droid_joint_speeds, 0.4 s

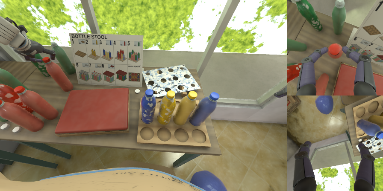R joints 159 54 -135 119 -84 29 70, 332 -403 1128, 14 -5 -99, 29 96 0, 126, tips 0 -74 146, 0 74 147. L joints 120 63 -124 85 -62 -13 -130, 510 568 1026, 48 29 -83, 51 -86 0, 39, tips 0 28 146, 0 -28 146. Torso joints 528. Base. Head 9 53. Camera 93 12 1389, 59 9 -80, 16 -99 0

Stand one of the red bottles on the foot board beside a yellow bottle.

[0.00, 0.00, 0.00, 0.00, 0.00, 0.00, 0.00, 0.00, 0.000, 0.000, 0.000, 0.000, 0.000, 0.000, -0.01, 0.00, 0.00, 0.01, 0.01, -0.01, 0.01, 0.79, 0.000, -0.015, 0.000, 0.000, 0.011, 0.000, 0.000, 0.000, 0.000, 0.000, 0.00, 0.00]
